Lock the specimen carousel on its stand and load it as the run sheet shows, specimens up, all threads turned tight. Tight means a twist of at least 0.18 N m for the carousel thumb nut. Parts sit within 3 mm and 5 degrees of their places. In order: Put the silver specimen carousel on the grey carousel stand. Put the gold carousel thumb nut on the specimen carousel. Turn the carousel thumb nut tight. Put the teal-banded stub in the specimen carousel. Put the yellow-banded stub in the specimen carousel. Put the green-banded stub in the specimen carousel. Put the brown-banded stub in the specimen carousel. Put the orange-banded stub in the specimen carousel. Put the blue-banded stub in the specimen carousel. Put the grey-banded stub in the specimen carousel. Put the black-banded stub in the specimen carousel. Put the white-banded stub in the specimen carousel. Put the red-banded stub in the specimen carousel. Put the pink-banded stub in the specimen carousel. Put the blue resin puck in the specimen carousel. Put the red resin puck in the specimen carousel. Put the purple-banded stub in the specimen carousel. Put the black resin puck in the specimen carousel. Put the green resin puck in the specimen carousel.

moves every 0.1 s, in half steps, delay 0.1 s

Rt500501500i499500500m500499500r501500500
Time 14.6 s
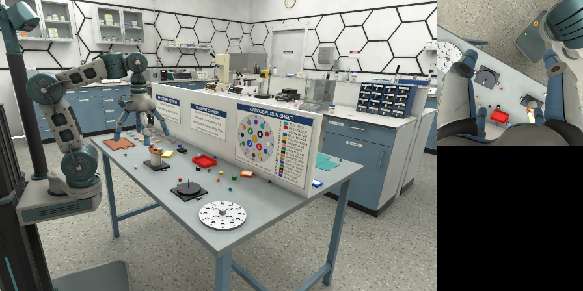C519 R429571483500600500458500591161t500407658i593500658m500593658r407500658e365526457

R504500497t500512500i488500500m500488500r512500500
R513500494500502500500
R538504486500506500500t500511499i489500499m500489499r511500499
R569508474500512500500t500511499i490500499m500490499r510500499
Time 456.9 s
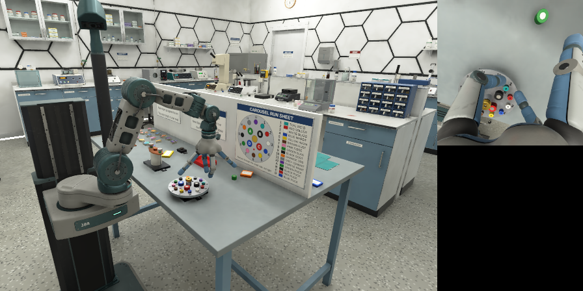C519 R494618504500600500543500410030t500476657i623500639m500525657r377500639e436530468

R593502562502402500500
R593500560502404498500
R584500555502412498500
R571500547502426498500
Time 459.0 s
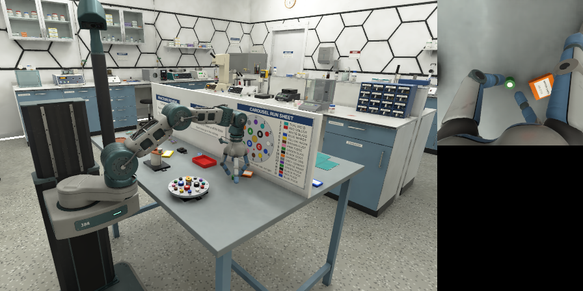C519 R521631528500600500600500500035t500473657i624500638m500527657r376500638e461555491

R498508500
hold
hold
hold
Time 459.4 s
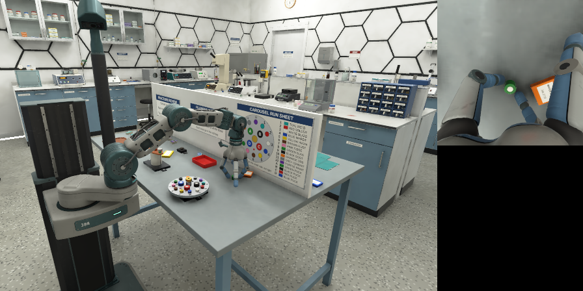C519 R521634528500600500600500500035t500473657i624500638m500527657r376500638e461555490

Rt500505500m500495500
Rt500502500m500499499
Rt500503499i499500501m500494498r501500501
R500500500t500504501i500500499m500496501r500500499
Rt500503501m500498501
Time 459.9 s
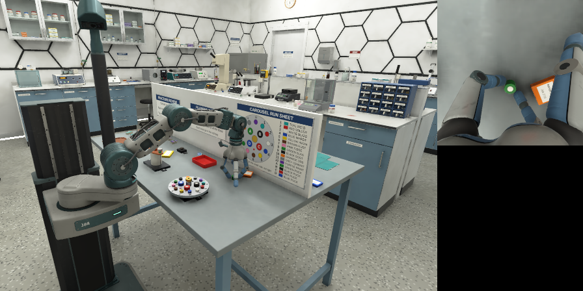C519 R521634528500600500600500500029t500476657i624500639m500524656r376500638e461555490

Rt500503501i501500499m500498501r499500499
Rt500505500m500495500
Rt500503499m500496499
Rt500505497i496500504m500492496r504500504
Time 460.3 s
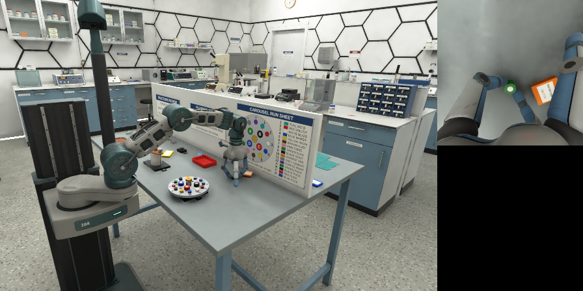C519 R521634528500600500600500500023t500479658i624500638m500521658r376500638e461555490

Rt500507495i493500506m500488493r507500506
Rt500507496
Rt500508497i493500505m500488495r507500505
Ri493500505r507500505
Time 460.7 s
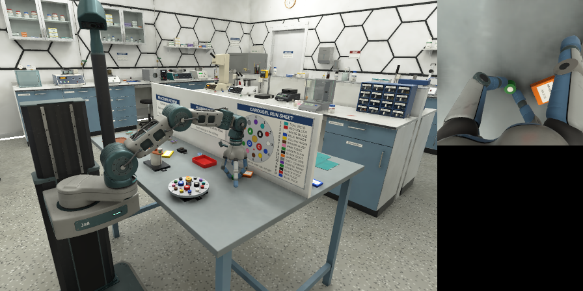C519 R521634528500600500600500500020t500481657i619500643m500519657r381500643e461555490

Ri493500505r507500505
Ri493500505m500488494r507500505
Rt500507497i503500497r497500497
Ri505500496r495500496
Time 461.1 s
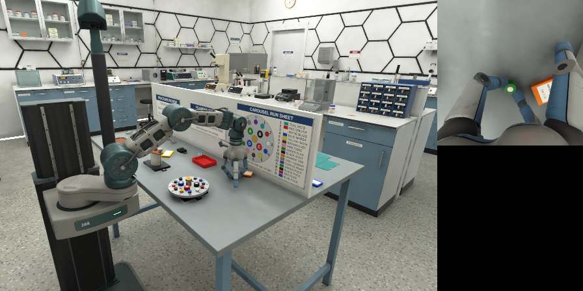C519 R521634528500600500600500500020t500481657i611500648m500520657r389500648e461555490

hold
Ri505500496r495500496
Ri505500496r495500496
Ri505500496r495500496
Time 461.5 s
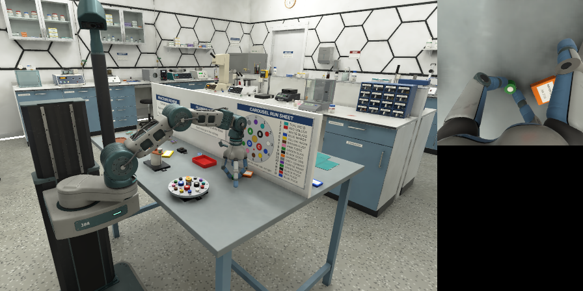C519 R521634528500600500600500500020t500481657i616500644m500520657r384500644e461555490

Ri505500496r495500496
hold
hold
hold
R500492500
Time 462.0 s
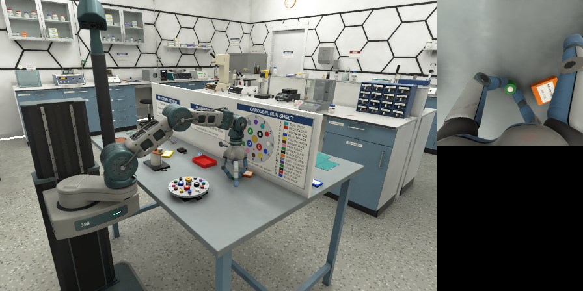C519 R521634528500600500600500500020t500481657i622500639m500520657r378500639e461555490

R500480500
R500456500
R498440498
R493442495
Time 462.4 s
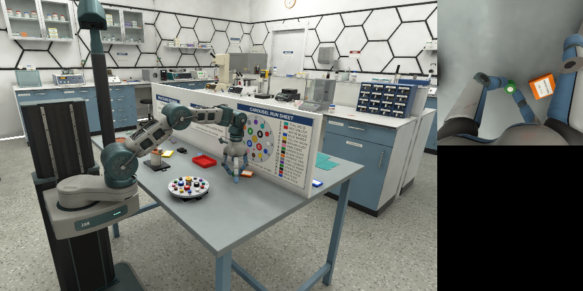C519 R522627528500600500600500500020t500481657i622500639m500520657r378500639e461554490

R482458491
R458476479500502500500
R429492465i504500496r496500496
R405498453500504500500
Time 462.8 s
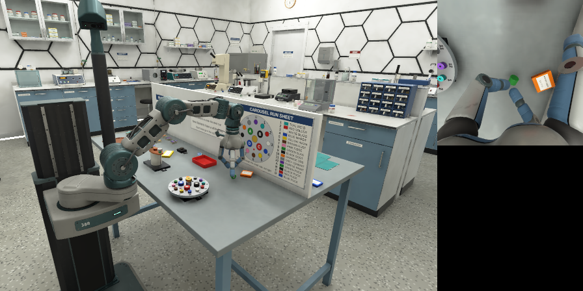C519 R515620525500600500600500499003t500487654i622500639m500509652r378500639e456547487

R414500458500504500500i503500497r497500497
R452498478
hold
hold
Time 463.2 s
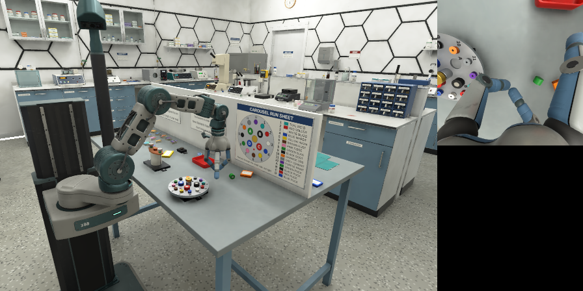C519 R501620518501600500600499497001t500488654i624500637m500508651r376500637e444537477

hold
R500500500500500500500
R500500500t500494503i499500501m500506503r501500501
Rt500473509i490500508m500529511r510500508
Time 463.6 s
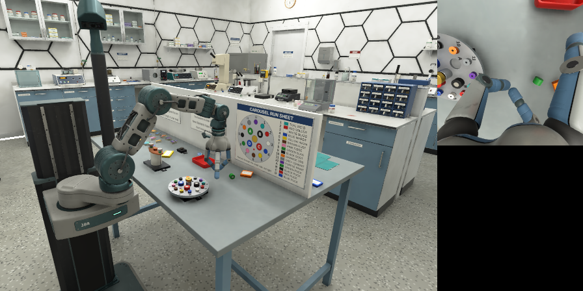C519 R502620518501600500600499497002t500488654i624500637m500508651r376500637e445537477

Rt500447510i479500516m500554513r521500516
Rt500440503i473500518m500564506r527500518
Rt500451495i478500513m500549499r522500513
Rt500470493m500537493
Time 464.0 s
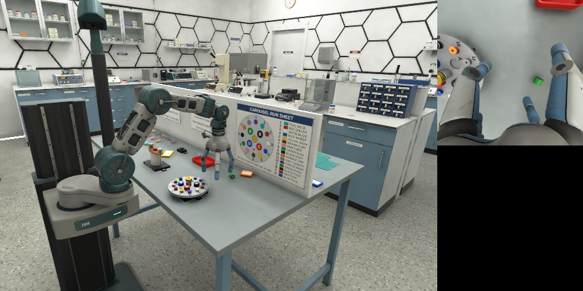C519 R502620518501600500600499497118t500428664i603500653m500565665r397500653e445537477

Rt500485495m500522494
hold
Rt500500499i496500500m500502498r504500500
R504500501500504500500t500512499i487500500m500490499r513500500
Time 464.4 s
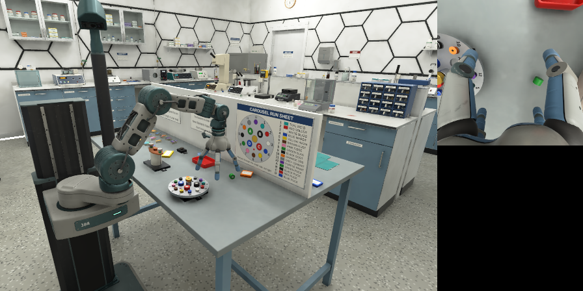C519 R502620518501600500600499497161t500407658i594500657m500592658r406500657e445537477

R513500506502508502500t500512500i488500500r512500500
R533500517507520503500t500511500i488500500m500489500r512500500
R559500527509538505500t500512500i489500500m500489500r512500500
R570500533509546507500t500511500i489500500m500489500r512500500
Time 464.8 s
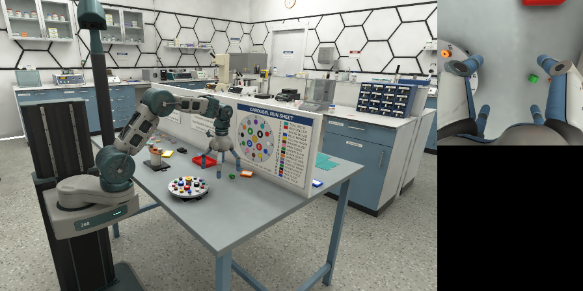C519 R506620521499600503599501486140t500421658i579500658m500580658r421500658e447539478

R570502533511544506500t500511500i489500500m500489500r511500500
R550516522509532505500t500511500i489500500m500489500r511500500
R528534510505518503500t500511500i489500500m500489500r512500500
R511538504t500511500i489500500m500489500r512500500
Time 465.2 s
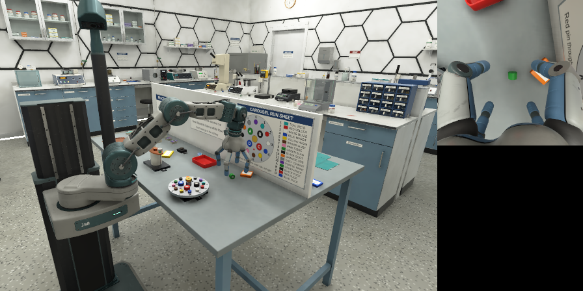C519 R519622526496600509591507460112t500436658i566500658m500567658r434500658e460548484

R504532499t500512500i488500500m500489500r512500500
R500518498t500512500i488500500m500489500r512500500
Rt500512500i488500500m500488500r512500500
Rt500512500i488500500m500488500r512500500
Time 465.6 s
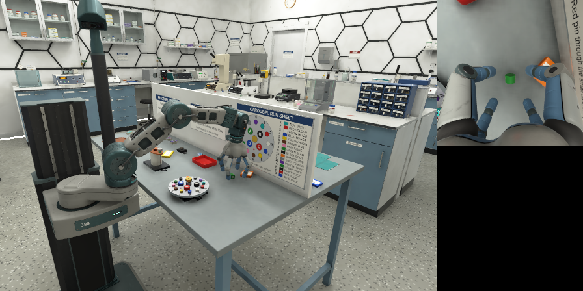C519 R520628526496599510591508458084t500451658i552500658m500553658r449500658e462551485

R498500500t500513500i488500500m500487500r513500500
Rt500513500i487500500m500487500r513500500
Rt500513500i487500500m500486500r513500500
Rt500513500i487500500m500486500r513500500
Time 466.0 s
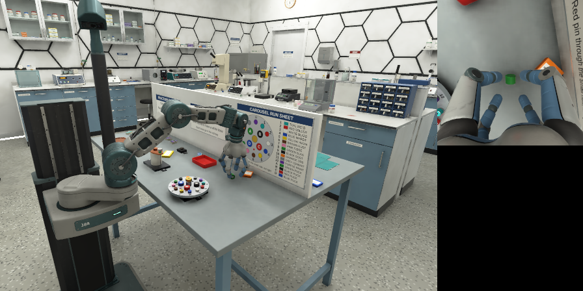C519 R519628527496599510591508459052t500467658i537500658m500538658r464500658e461550485

Rt500513499i487500499m500486499r513500499
Rt500506499i487500499m500486499r513500499
Rt500506500i488500500m500488500r508500500
Rt500504500i495500500m500495500r505500500
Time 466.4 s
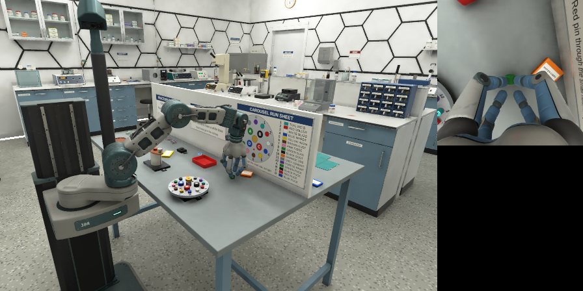C519 R519628527496599510591507459022t500480657i522500657m500521658r479500657e461550485

Ri496500500m500496500r504500500
Rt500503499i495500498m500494498r506500498
R500500500t500501499i498500499m500497499r502500499
R500502500t500500501i499500500m500500501r500500501
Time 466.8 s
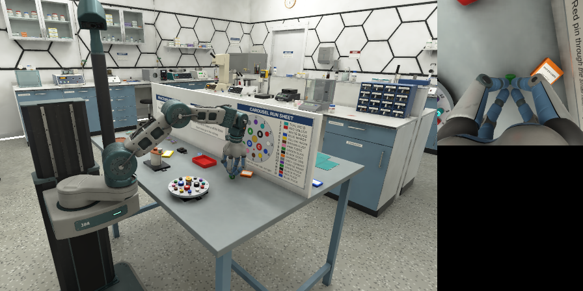C519 R520628527496599510591507459011t500485657i516500657m500515657r485500657e461550485

R500506500t500499501m500502501r499500501
R500510500500502500500
R500510500
R500510500
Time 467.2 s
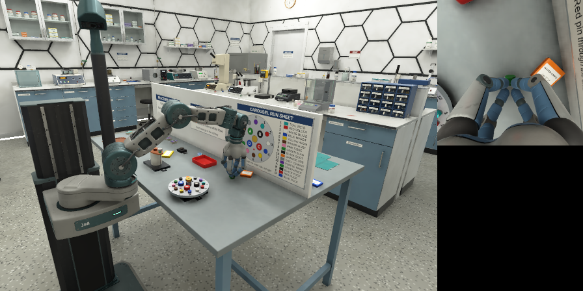C519 R520629527496599510590508458013t500484658i516500657m500516658r484500657e461551485

R500510500
R500500500
Ri500500501
R500500500
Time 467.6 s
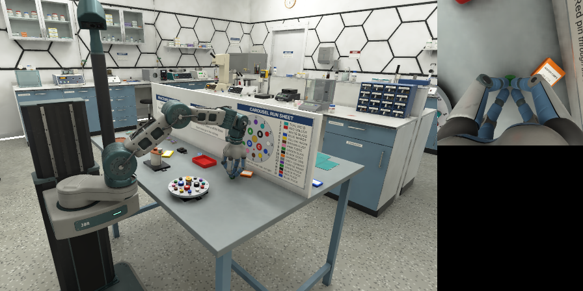C519 R520630527496599510590508458013t500484658i516500657m500516658r484500657e462551485

hold
hold
hold
hold
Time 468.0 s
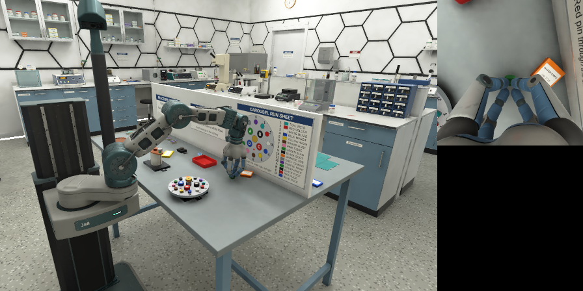C519 R520629527496599510590508458013t500484658i515500658m500516658r484500657e462551485

hold
hold
R500502498i501500500
R500502500498498498500
R498502502491498495500
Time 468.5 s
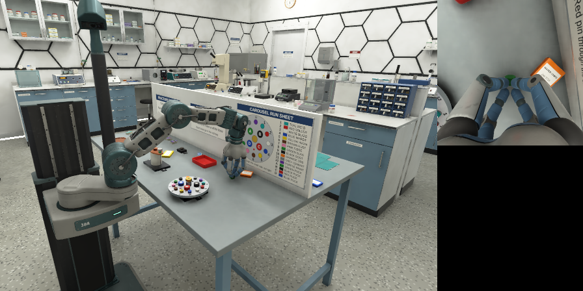C519 R520630527496599510590507458013t500484658i516500658m500516658r484500657e462551485

R497502505487500494500
R497502507483500493500
R497502509481500493500
R496502511481500493500
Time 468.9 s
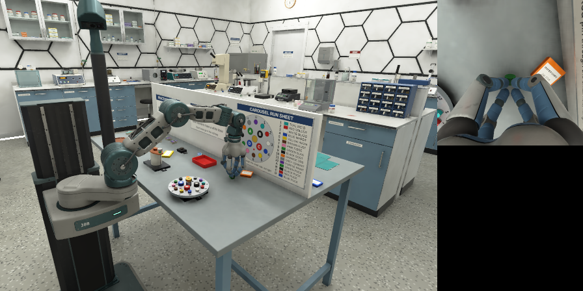C519 R520629527501600500591500458013t500484658i516500658m500516658r484500657e459551489

R496502511479500493500i499500500
R497502509478500491500
R496502511478500491500
R495504509478500491500
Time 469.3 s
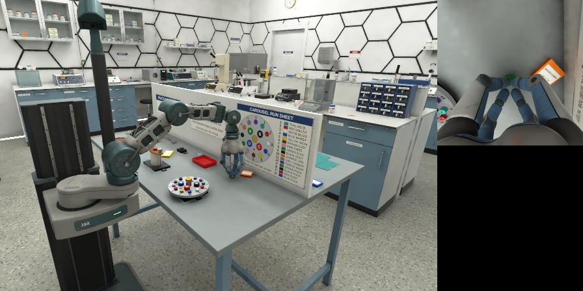C519 R519629529505599487590490458013t500484658i516500658m500516658r484500657e456552500

R495504509481500493500
R497504509483500493500e486540589
R493504505487500494500t500500499e491548583
R489506506e494534550
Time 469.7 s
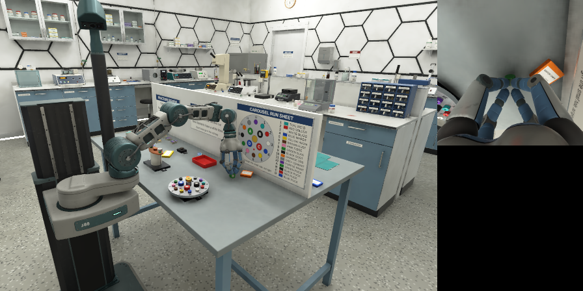C519 R519628530509597476590481460013t500485657i516500658m500516658r484500657e454558516

R490504502496500499500e498512514
R496502499t500500501
R496502503
R495504507
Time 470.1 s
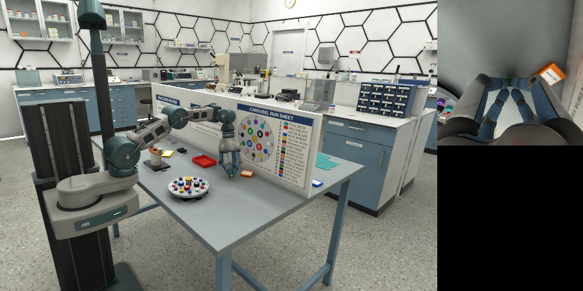C519 R518629531510596474589480460013t500484657i516500658m500516658r484500657e453562522

R497504507e494494511
R499502504e494492511
R497502507e495496507
R501502504
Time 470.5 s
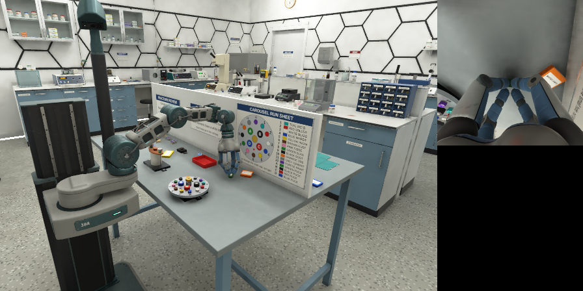C519 R517630533510596473590480460013t500484658i515500658m500516658r484500657e452561523

R499502504
R497502507
R499502504
hold
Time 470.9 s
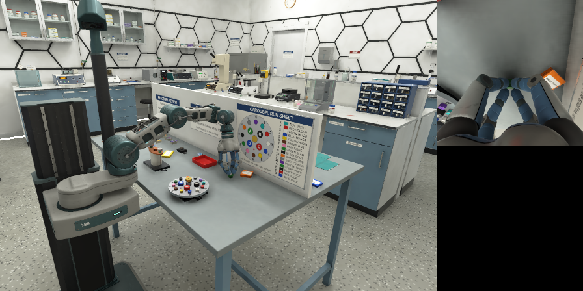C519 R517630534510596473589480460013t500484658i515500658m500516658r484500657e452562524

R500500498e507506495
Re507508493
hold
hold
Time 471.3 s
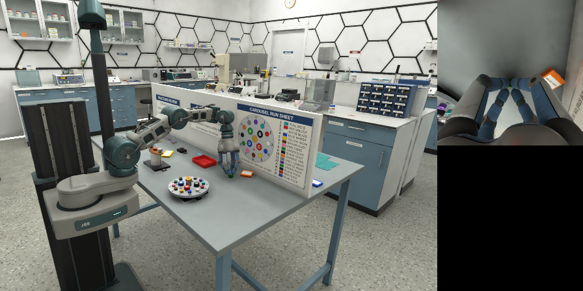C519 R517630533510596473589479460013t500484658i515500658m500516658r484500657e453563523

hold
hold
hold
R500498502
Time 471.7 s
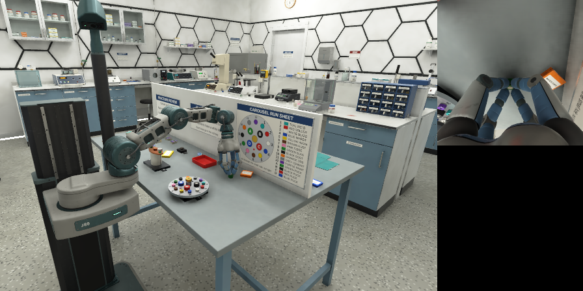C519 R517630533510596473589480460013t500484658i515500658m500516658r484500657e453563523

R499496504
R497492505502500502500
R499488504505500503500
R504476499511500504500
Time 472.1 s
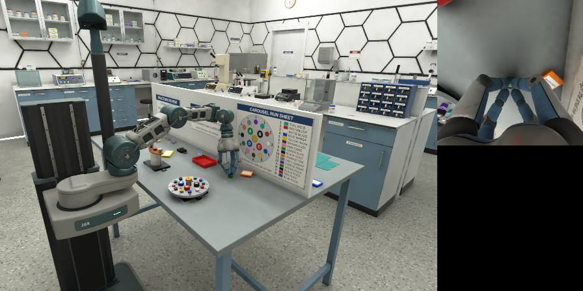C519 R516630534510596474590480460013t500484658i515500658m500516658r484500657e452562524

R506466497515498508500
R506462489522498511500e527508457
R509464482526498512500
R512476476526498510500
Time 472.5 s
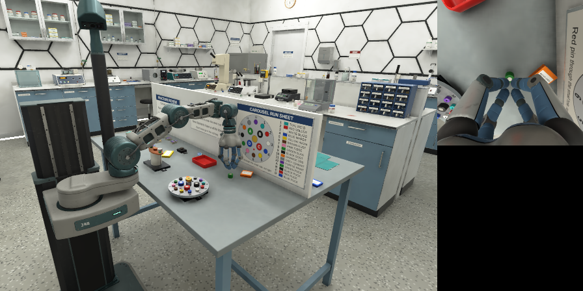C519 R517622534505599487591491459013t500484658i515500658m500516658r484500657e455560519

R511486478519498507500
R508494487511498504500
R503498491505500503500
hold
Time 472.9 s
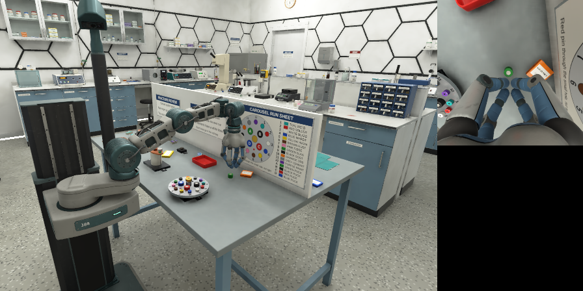C519 R519620530500600499592499460013t500484658i515500658m500516658r484500657e460563511

hold
R500500500t500494500i506500500m500505500r494500500
Rt500489500i512500500m500511500r489500500
Rt500490500
hold
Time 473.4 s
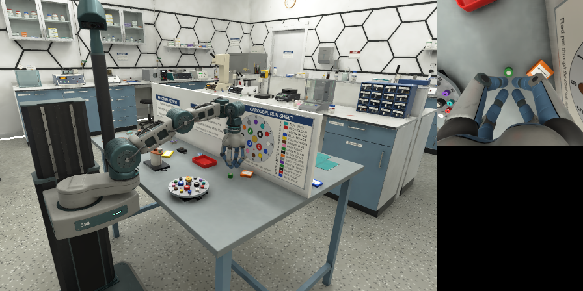C519 R519620530500600499592500460023t500479658i520500658m500520658r480500657e461563511

Rr497500500
hold
hold
hold
R493510507500508500500
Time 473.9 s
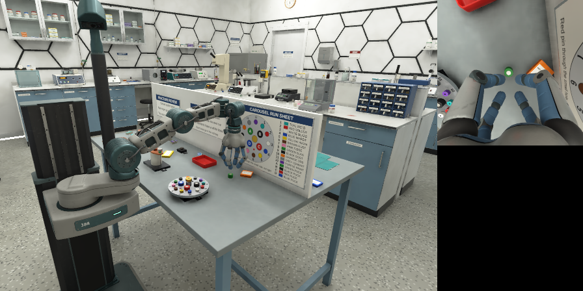C519 R519620530500600499592500460035t500473658i527500658m500527658r473500657e461563511

R486526514500514500500
R488550514500512500500
R493564507500508500500e510566498
R498556500e508558488
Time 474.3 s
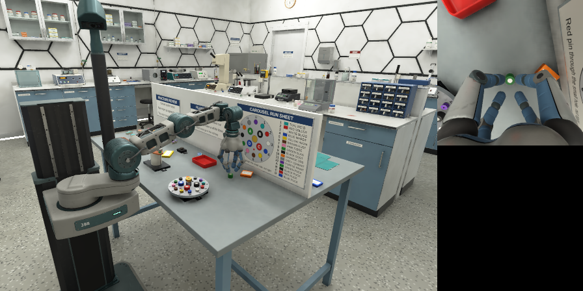C519 R517627532500600499588500453035t500473658i527500658m500527658r473500657e461569513

R498536498e504538489
R498514500
hold
R500500500
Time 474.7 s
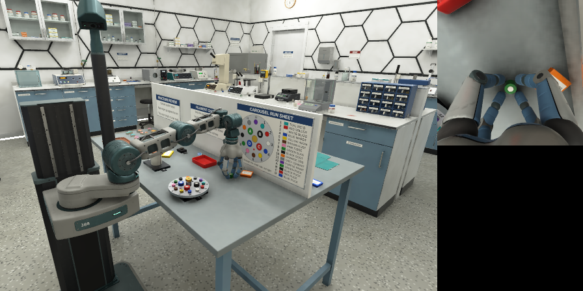C519 R517634532500600499588500452035t500473658i527500658m500527658r473500657e462577511

hold
Rt500506500i494500500m500494500r506500500
Ri489500500r511500500
Rt500506500i495500500m500494500r505500500
Rt500506500i494500500m500494500r505500500
Rt500502499i496500498m500497498r503500498
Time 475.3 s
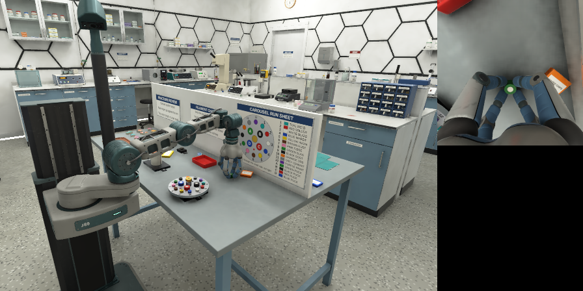C519 R517634533500600500588500452024t500479658i521500658m500522658r479500658e462577511

Rt500504497i491500496m500493496r509500496
Rt500507496i487500494m500488494r513500494
Rt500507496i487500494m500488494r513500494
hold
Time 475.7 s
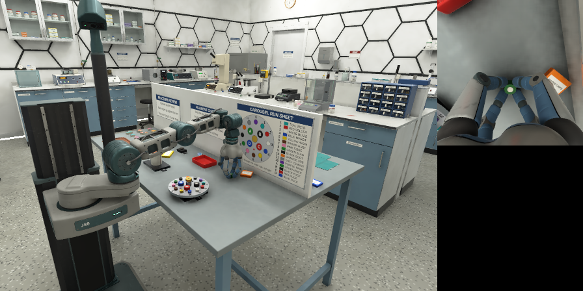C519 R517634533500600500588500452021t500481657i520500658m500520657r481500657e462577511

hold
R500492500
R498480498
R488454492500498500500e489456480
